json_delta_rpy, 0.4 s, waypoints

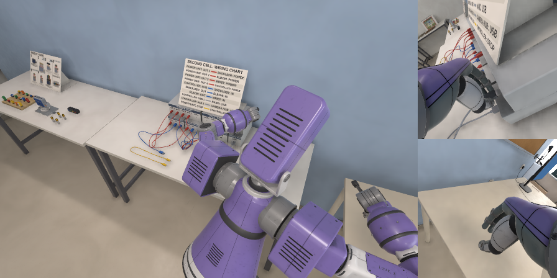R 466 -307 192, 7 6 -100, 78 -62 2, 25, tips 15 27 124, 24 67 125, 7 66 125, -10 41 66. L 522 477 125, 12 4 -99, 34 -94 0, 12, tips 14 -34 124, 24 -60 125, 6 -60 125, -11 -43 56. Base. Camera -331 -218 1113, 48 54 -69, 72 -69 -3

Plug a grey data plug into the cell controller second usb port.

{"right": {"position": {"x": 0.2, "y": -0.1, "z": -0.2}, "grip": 0.27, "thumb": {"thumb_x": 0.2, "thumb_y": -0.5, "thumb_z": 0.0}, "index": {"index_x": 0.1, "index_y": -0.6, "index_z": 0.0}, "middle": {"middle_x": 0.0, "middle_y": -0.1, "middle_z": 0.0}, "ring": {"ring_x": 0.0, "ring_y": 0.0, "ring_z": 0.1}}, "left": {"position": {"x": 9.6, "y": 3.0, "z": 0.0}, "rotation": {"roll": 0.0, "pitch": 0.1, "yaw": 0.0}, "grip": 0.00, "thumb": {"thumb_x": 2.0, "thumb_y": -19.8, "thumb_z": -7.7}, "index": {"index_x": -1.9, "index_y": 9.7, "index_z": -2.8}, "middle": {"middle_x": 0.5, "middle_y": 8.6, "middle_z": -4.1}, "ring": {"ring_x": 0.0, "ring_y": 0.0, "ring_z": -0.1}}, "base": {"forward": 0.2, "left": 0.1, "turn_left": 0.0}}
